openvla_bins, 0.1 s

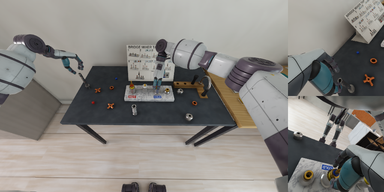R 105 -84 724, -1 63 78, -35 73 -59, 37, tips 22 31 153, 33 89 154, 9 88 154. L -491 -193 704, 0 62 78, -38 72 -58, 34, tips 21 -31 153, 34 -85 155, 9 -85 154. Base. Head 1 52. Camera 1407, 0 -62 -78

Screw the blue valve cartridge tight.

128 128 128 128 128 128 80 128 125 128 128 128 128 128 128 128 128 128 128 128 128 128 73 128 128 128 128 128 128 128 128 128 128 128 128 128 128
